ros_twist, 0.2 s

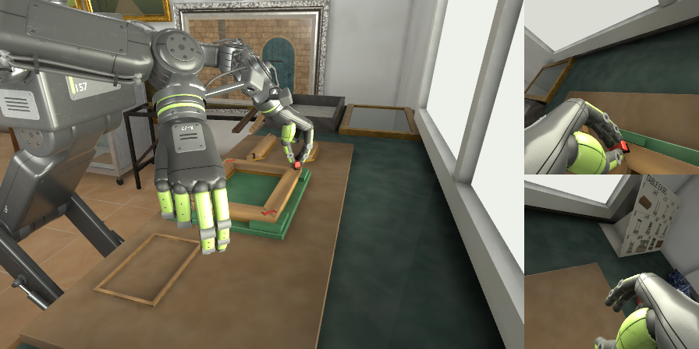R 553 -333 129, 0 0 -100, 58 -82 0, 43, tips 15 17 124, 24 76 125, 6 76 125, -10 41 66, -21 39 60. L 578 76 76, 1 0 -100, -70 -71 0, 5, tips 15 -37 124, 24 -56 125, 6 -58 125, -10 -42 56, -22 -41 51. Base. Camera 728 -652 368, -28 87 -41, 95 30 0

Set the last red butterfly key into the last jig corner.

right_twist: {linear: {x: 0.000, y: 0.000, z: 0.000}, angular: {x: 0.00, y: 0.00, z: 0.00}}
right_gripper: {position: 0.043}
right_thumb: {thumb_x: 0.000, thumb_y: 0.000, thumb_z: 0.000}
right_index: {index_x: 0.000, index_y: 0.000, index_z: 0.000}
right_middle: {middle_x: 0.000, middle_y: 0.000, middle_z: 0.000}
right_ring: {ring_x: 0.000, ring_y: 0.000, ring_z: 0.000}
right_little: {little_x: 0.000, little_y: 0.000, little_z: 0.000}
left_twist: {linear: {x: -0.003, y: 0.001, z: -0.005}, angular: {x: -0.05, y: 0.06, z: 0.05}}
left_gripper: {position: 0.000}
left_thumb: {thumb_x: 0.000, thumb_y: 0.000, thumb_z: 0.000}
left_index: {index_x: 0.000, index_y: 0.000, index_z: 0.000}
left_middle: {middle_x: 0.000, middle_y: 0.000, middle_z: 0.000}
left_ring: {ring_x: 0.000, ring_y: 0.000, ring_z: 0.000}
left_little: {little_x: 0.000, little_y: 0.000, little_z: 0.000}
cmd_vel: {linear: {x: 0.000, y: 0.000}, angular: {z: 0.00}}
